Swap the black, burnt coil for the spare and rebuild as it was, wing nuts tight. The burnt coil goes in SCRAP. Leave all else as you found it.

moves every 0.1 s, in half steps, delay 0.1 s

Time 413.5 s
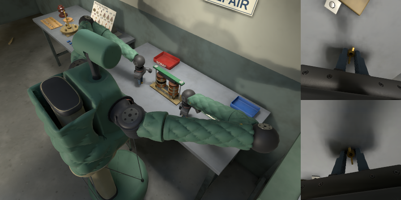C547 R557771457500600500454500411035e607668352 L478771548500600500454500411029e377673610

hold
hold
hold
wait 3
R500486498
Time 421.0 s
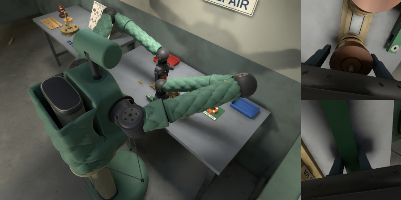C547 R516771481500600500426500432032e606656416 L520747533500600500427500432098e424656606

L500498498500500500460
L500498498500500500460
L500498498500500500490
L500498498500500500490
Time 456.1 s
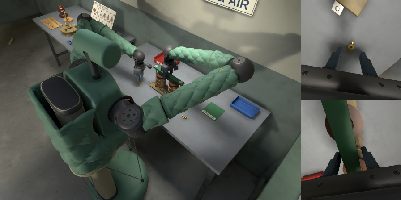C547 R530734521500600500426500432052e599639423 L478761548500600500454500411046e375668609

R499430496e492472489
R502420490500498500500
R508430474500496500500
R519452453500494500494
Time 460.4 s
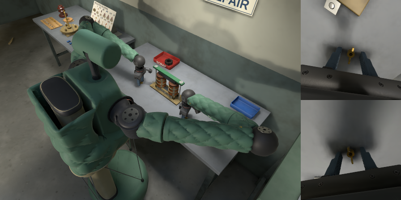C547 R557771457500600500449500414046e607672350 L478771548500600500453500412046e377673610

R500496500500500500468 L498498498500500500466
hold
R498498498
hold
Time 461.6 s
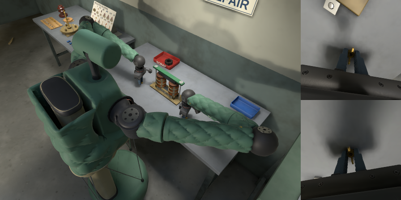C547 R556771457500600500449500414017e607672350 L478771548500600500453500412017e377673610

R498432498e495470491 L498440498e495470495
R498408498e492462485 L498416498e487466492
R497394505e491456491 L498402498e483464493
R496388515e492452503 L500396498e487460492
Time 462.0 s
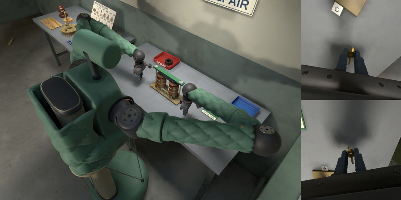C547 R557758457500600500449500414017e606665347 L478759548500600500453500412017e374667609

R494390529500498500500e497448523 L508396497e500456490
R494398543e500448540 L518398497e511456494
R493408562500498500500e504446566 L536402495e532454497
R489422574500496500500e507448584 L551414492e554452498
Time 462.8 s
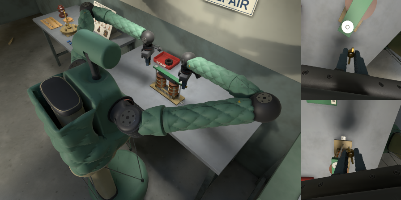C547 R553721482500600499452500412017e605643370 L495722546499600500453500412017e386647606

R488492571e500492581 L563492488
R490496542502498500500 L537496490
R493496517 L513496494
hold
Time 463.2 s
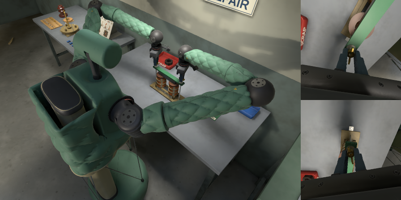C547 R551720499500600500454500411017e605639387 L510720544500600500453500412017e401643605

hold
L500498498
hold
hold
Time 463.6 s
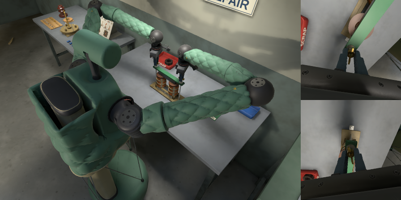C547 R551720499500600500454500411017e605639388 L509720544500600500453500412017e402643605

R500498498
R499498496
R499498496
hold
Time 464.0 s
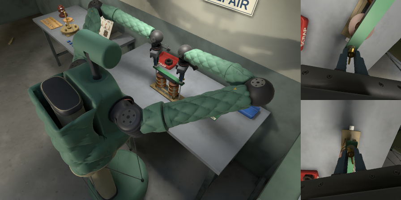C547 R551720499500600500454500411017e605639388 L510720544500600500453500412017e402643605

hold
R500504498 L500502498
R498512500 L502508498
R498514500 L502510498
R500510498 L499510496
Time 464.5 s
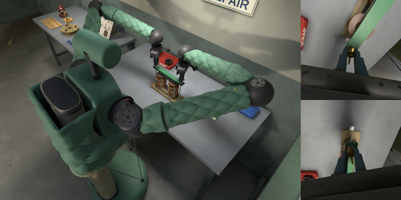C547 R551721499500600500454500411017e605640388 L510721544500600500453500412017e402644605

R500504498 L497508496
L500504498
L500504498
R500502498500506500500 L500504498500506500500
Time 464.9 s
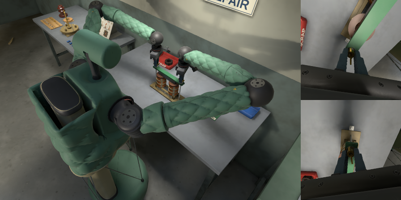C547 R551722499500600500454500411017e605641388 L510722543500600500453500412016e403645606

R500502498500538500500e499496506 L500504498500538500500
R500502498500574500500 L500504498500572500500
R500502498500590500500e495486509 L498504498500590500500e507520505
R500502498500592500500 L500502500500592500500
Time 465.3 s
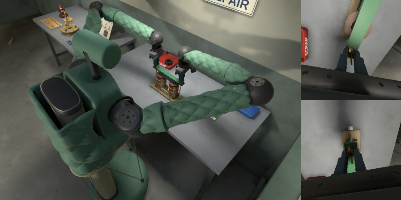C547 R551723499500600500431500428017e605639389 L510723543500600500431500428016e403646606

R500502498500594500500 L500502500500592500500e507520505
R499502496500590500500 L500502500500590500500
R499498496500556500500e493488509 L500500500500556498500
R499496496 L500496500500520498500
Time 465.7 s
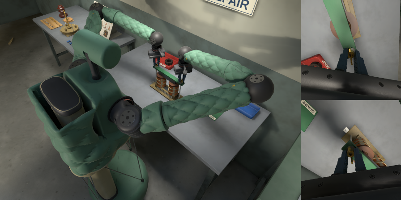C547 R551723499500600500401500487017e603635389 L510723543499600500401499488016e403649607

R497494496 L500492500
R497490496 L502490500502500500500
hold
hold
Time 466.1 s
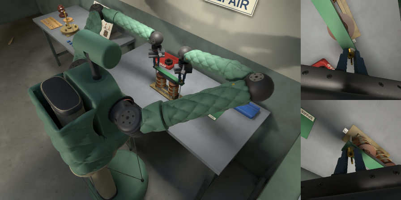C547 R551723499500600500400500495017e603634389 L510723543500600499400500497016e402650607

R497490496500502500529 L502490500502500498530
hold
R497490496500500500500
hold
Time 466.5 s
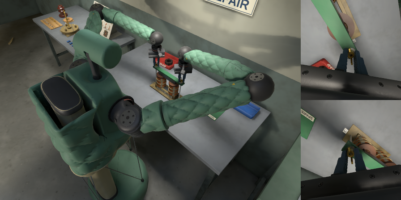C547 R551722499500600500400500496027e603633389 L510722543500600500400500496024e402650607

hold
R502500500
R494500489500496500500 L504498512500496500500
R483498466500492500500 L515496532500490500500e502504502
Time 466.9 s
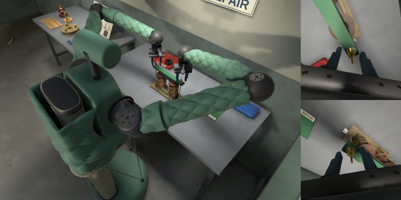C547 R551722499500600500400500495046e603633389 L510722543500600500400500496046e402649607

R471496458500488500500 L524496537500484500500e510502500
R465496469500486500500 L532496523500482500500e528500498
R464498489500486500500 L533498507500482500500
R466498505500488500500 L533498493500484500500
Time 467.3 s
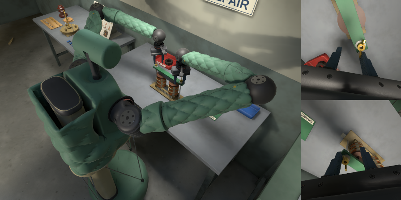C547 R547722493500600500401500488046e603633385 L514722549500600500401500488046e404649607

R470498519500488500500 L529498477500484500500
R478498530500486500500 L517498465502482500500
R491498536500486500500 L502498459502482500500
R505498534500486500500 L488496461500484498500
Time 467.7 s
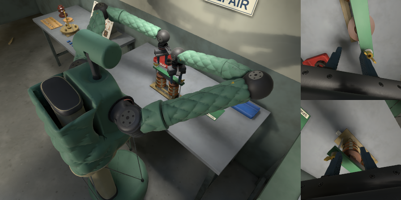C547 R540722496500600500403500477046e602632392 L521722546499600500404499473046e411648606

R518498526500486502500e503512518 L475496471500484498500e498496500
R530498512502488502500 L466498489500482500500e482500503
R534496495502488500500 L462498504498482500500e470506504
R535498480500486498500 L463496522498482500500
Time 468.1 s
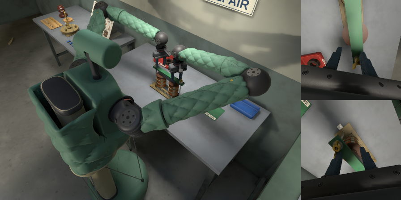C547 R543722502500600500405499468045e602633395 L517722541500600500408500461045e410646605

R529498465500486498500 L471496535500482500500
R517498455500488500500 L482498541500482502500
R505498453500488500500 L498498541500484502500
R490498459500486500500 L513498534500484500500
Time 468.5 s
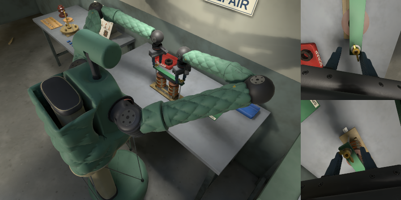C547 R549722496500600500409500459046e604636386 L511722548500600500414500449046e401648607

R477498471500486500500 L525498520502482500500
R468498487500486500500 L535498505502482500500e542492496
R464498503500488500500e497494533 L535498489502482500500e550488494
R466498517498488500500 L528496473500484500500e548492495
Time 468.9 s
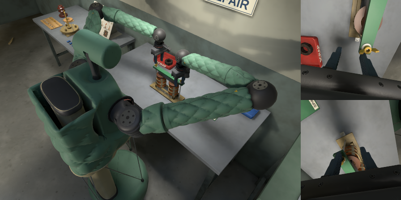C547 R545722490500600501414500449046e604637382 L516722553500600500421500438046e403647606

R476498528498486500500 L515496465500484500500
R487498534500486500500 L500498462500482500500
R503496534502486500500 L485498466500482498500
R518496526502486500500 L468496478500484498500
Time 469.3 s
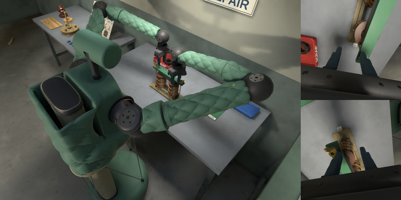C547 R541722495500600499419500442046e603635391 L520722548499600500429500430046e410645605

R530498510500486500500 L460496492500482500500
R538498496500488500500 L456498507500482500500
R540498482500488500500 L459498522500482500500e458508504
R533498467500488500500 L469498533500484502500e462508504
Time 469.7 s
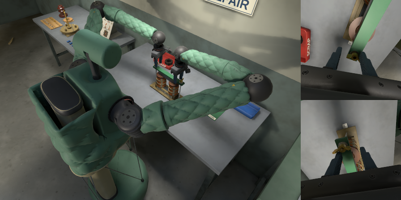C547 R546722499500600500426500433046e604638391 L512722545501600500440500420046e403645606

R522498458502486500500e506514457 L485496537500484502500e476510502
R508498456500486500500e502510461 L501498534500482500500e492510503
R491498465500488500500e503506479 L516498526500484500500e512504500
R478500473500488500500 L529498516500484500500
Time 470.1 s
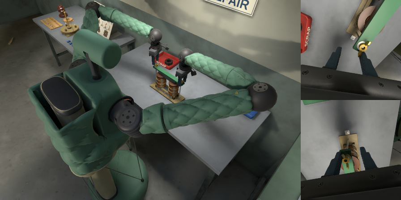C547 R551722491500600500433500426046e605640380 L508722552500600500451500413047e396646606

R468500487500486498500 L536498501500482500500
R462498502500486500500 L534498485502482500500
R464498516498486500500 L526498474502484500500
R474498526498488500500 L513496466500484500500
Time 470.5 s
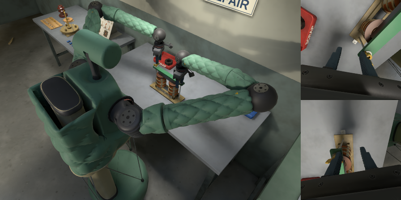C547 R546722489501600500440501420046e605640381 L514722554500600500461499408046e402645606

R489498532500488500500 L495496464500482498500
R503496532502486500500 L477496469500482498500e502494498
R518496524502486500500 L462496477500482500500e486496500
R534496513500486500500 L454498491500482500500e470504503
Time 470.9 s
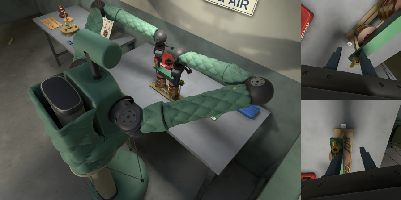C547 R542723494500600499448500415045e605639389 L516722548500600500473500404045e405643605

R542498500500486500500 L454498505498484500500
R546498485502488500500e505516467 L458498518498484500500
R536498472502488500500 L472498527500482502500
R525498464500486500500 L489498532500482502500
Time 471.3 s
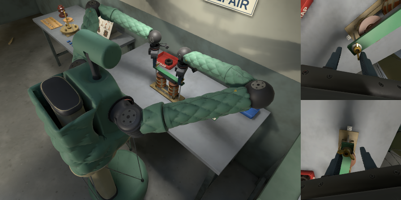C547 R550722496500600500458500409046e606642385 L506722548500600499488500401046e396644605

R508500462500486500500 L509498531500484500500
R491498465500488498500 L524498525500484500500
R476498473500488498500 L532498513502482500500
R463498485500486500500 L538498498502482500500
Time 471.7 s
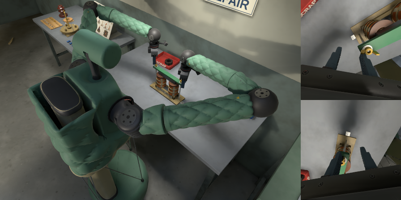C547 R553722489500600500467500406046e606644377 L507723554500600499501499400046e394645606

R462498500498486500500e499494533 L534496485500482500500e552488496
R462498514498486500500e499492545 L522496472500482500500e546486495
R471498525500486500500e501498546 L503496465502484498500
R484498531500486502500e502504542 L486498462502484498500
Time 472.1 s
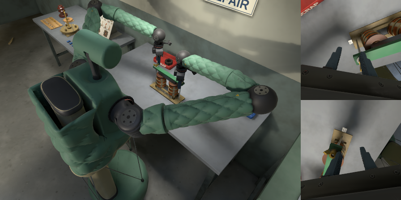C547 R546723489500600500477500403046e606642381 L514723552499600500514500401045e402642605

R504496530500488502500 L473498466500482500500
R522496527500488500500 L457498472498482500500
R535498519502486500500 L452498487498482500500
R545498505502486500500 L454498503500484500500
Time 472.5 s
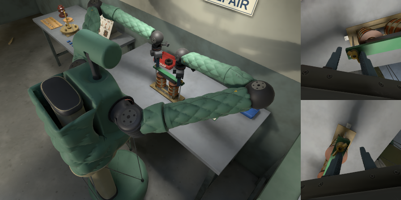C547 R546723495500600499487499401045e606642387 L509723546500600500527500404046e400641604

R545498489500486500500 L476498502500488500500
R539498478500488498500 L510498484
R520498487500492498500e502506488 L533500477500498502490e554490498
R496500511500496500500e500496526 L536504484e554492496
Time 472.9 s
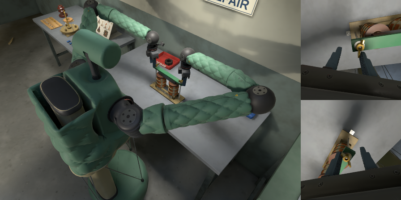C547 R555723494500600500497500400046e607646381 L504723545501600500535500406046e396642605

R478500528500498500490 L521504495e532500499
R469504523
R474502512
hold
